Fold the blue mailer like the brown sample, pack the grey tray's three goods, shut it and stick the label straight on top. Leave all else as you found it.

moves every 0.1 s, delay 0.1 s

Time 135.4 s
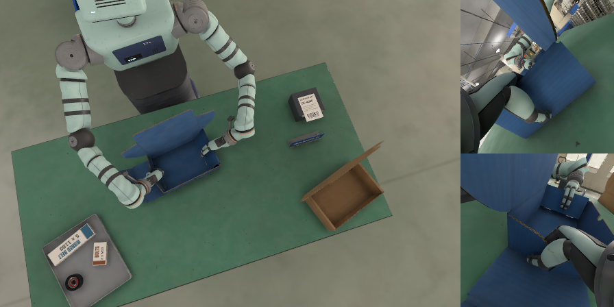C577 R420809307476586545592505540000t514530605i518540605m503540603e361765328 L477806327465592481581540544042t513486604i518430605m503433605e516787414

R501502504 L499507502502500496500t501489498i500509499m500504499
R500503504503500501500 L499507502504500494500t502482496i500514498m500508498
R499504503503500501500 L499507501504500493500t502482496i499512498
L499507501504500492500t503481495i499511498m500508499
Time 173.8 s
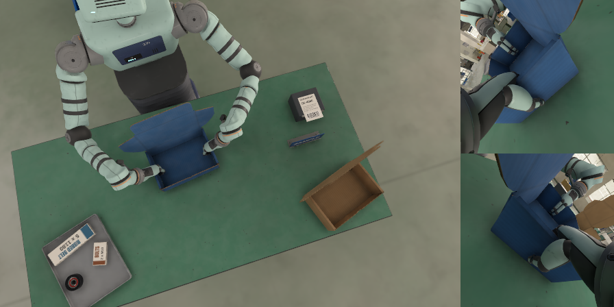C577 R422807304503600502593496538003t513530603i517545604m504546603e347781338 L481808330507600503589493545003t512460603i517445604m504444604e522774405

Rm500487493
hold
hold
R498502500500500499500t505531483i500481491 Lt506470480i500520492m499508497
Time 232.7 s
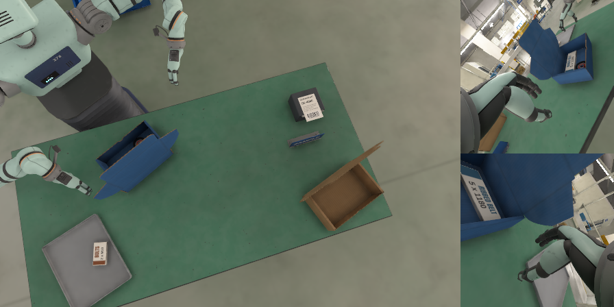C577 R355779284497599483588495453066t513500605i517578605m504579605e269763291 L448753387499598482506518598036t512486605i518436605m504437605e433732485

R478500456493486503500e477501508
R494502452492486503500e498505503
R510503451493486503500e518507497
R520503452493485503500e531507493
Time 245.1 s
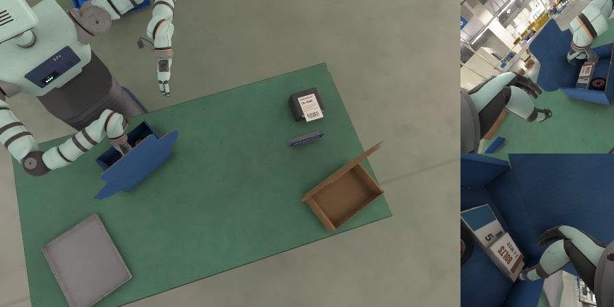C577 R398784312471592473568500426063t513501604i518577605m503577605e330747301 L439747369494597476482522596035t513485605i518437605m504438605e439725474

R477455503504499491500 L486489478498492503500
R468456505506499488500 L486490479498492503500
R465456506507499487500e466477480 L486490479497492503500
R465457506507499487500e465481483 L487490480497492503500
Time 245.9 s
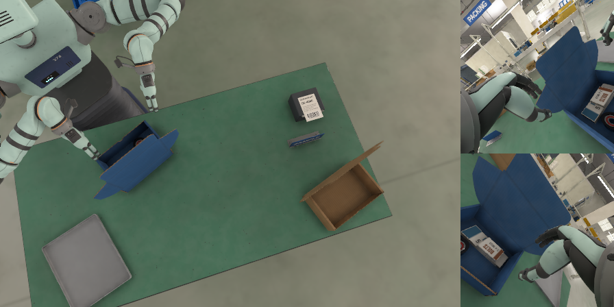C577 R376750316507599488569487428063t513501604i518577605m503577605e306728288 L429740351491595469458525587035t513485605i518437605m504438605e447729453

R506467487508498484500 L483487471497489504500
R520473482508498484500 L483487470497489505500
R529477478508498484500 L483488470497489505500
R531480478507499485500 L483488472497489504500
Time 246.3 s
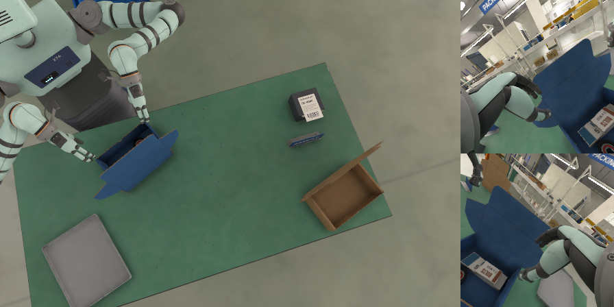C577 R381736310530595501567480428063t513501604i518577605m503577605e300734287 L422735338490593464442524578035t513485605i518437605m504438605e448727436

R520488486504500490500e513523505 L489491483497493503500
hold
L498498502
L499498503500500500500
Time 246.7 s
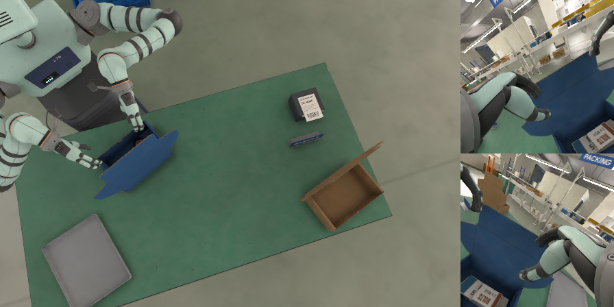C577 R388732305540591506565476428063t513501604i518577605m503577605e304743288 L419732332490591460435524572035t513485605i518437605m504438605e446724425

hold
L499499500
hold
hold
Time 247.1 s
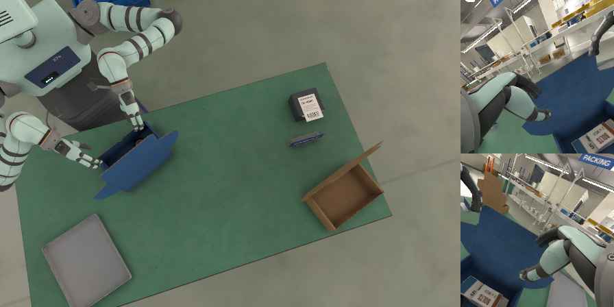C577 R388732305541591506565476427063t513501604i518577605m503577605e305743288 L419732332490591460435524572035t513485605i518437605m504438605e446724425

hold
R500498502 L500498501
hold
R499499501
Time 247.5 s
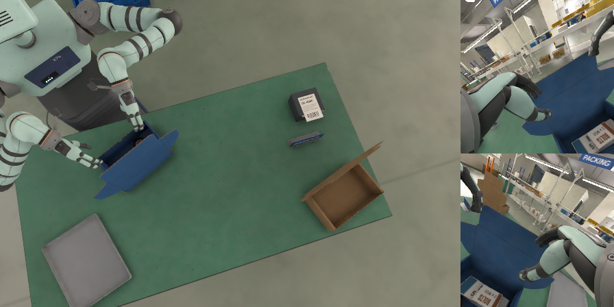C577 R388732305541591506565476428063t513501604i518577605m503577605e305743288 L419732332490591460435524572035t513485605i518437605m504438605e446724425

hold
hold
R499495502e492487498 L498495501
R498487502499500499500e478461496 L498487502e497484504
R497479502e472446499 L497480503499500499500e495472508
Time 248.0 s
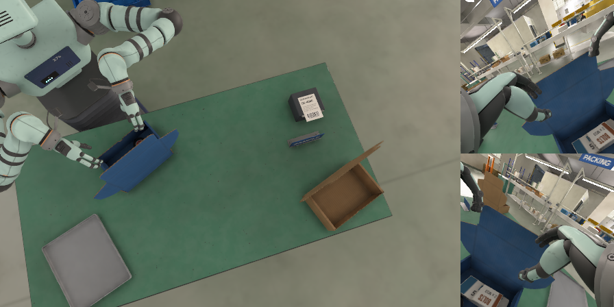C577 R389731305541591506565476428063t513501604i518577605m503577605e300734287 L419731331489591460435524572035t513485605i518437605m504438605e446720426

R497478502e476448503 L497479503e494472507
R498483501e483460505 L499484501500500500500e495479504
R501494499501499501500e490476503 L502495499e497491501
R502501498e496490501
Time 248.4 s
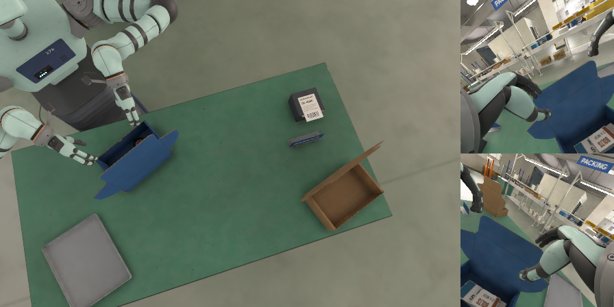C577 R388723306541591505564475428063t513501604i518577605m503577605e292716289 L418723332490591460435525572035t513485605i518437605m504438605e444711429

R501501498501500500500
hold
L498497501500500500500
hold
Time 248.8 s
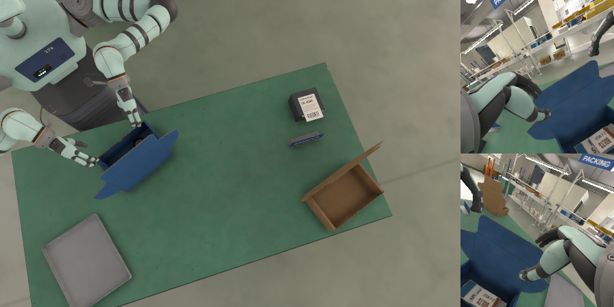C577 R389724305541591506565476428063t513501604i518577605m503577605e292715289 L419724331490591460435524572035t513485605i518437605m504438605e444711429

L498497502e501514493
Le501532484
Le499543478
Le495546475
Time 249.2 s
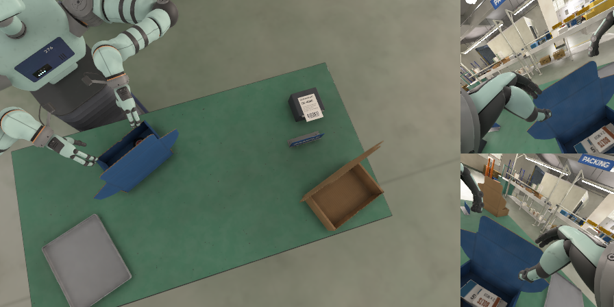C577 R388724305541591506565476428063t513501604i518577605m503577605e292715289 L418724332490591460435524572035t513485605i518437605m504438605e444722423

Le490546472
Le485545470
Le480543468
Le475540466
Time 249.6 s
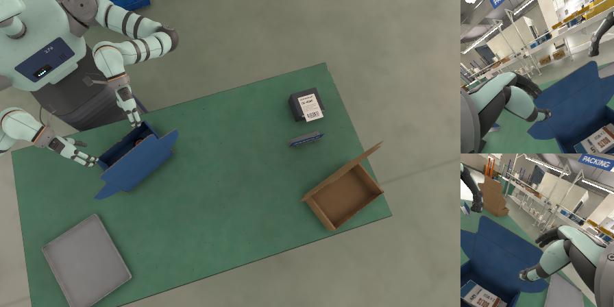C577 R388724305541591506565476428063t513501604i518577605m503577605e292715289 L419724332489591460435524572035t513485605i518437605m504438605e438741411

Le479528475
hold
hold
hold
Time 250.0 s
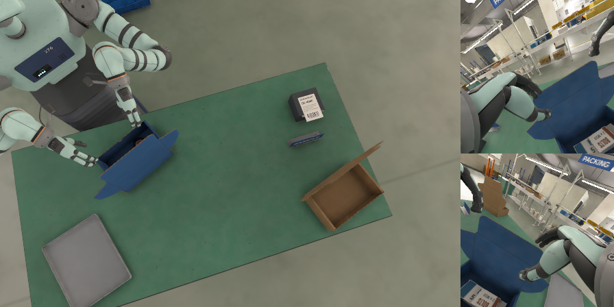C577 R388724305541591506565476428063t513501604i518577605m503577605e292715289 L419724331489591460435524572035t513485605i518437605m504438605e433748405

hold
Re504506500
Re510522499
R500499501e520537501
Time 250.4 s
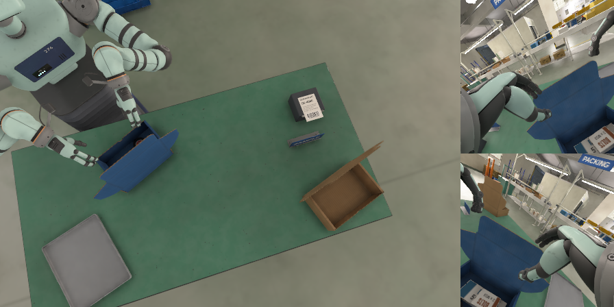C577 R388724305541591506565476428063t513501604i518577605m503577605e292716289 L419724332490591460435524572035t513485605i518437605m504438605e433748405

Re525543504
Re528544508
Re531544513
Re533542518
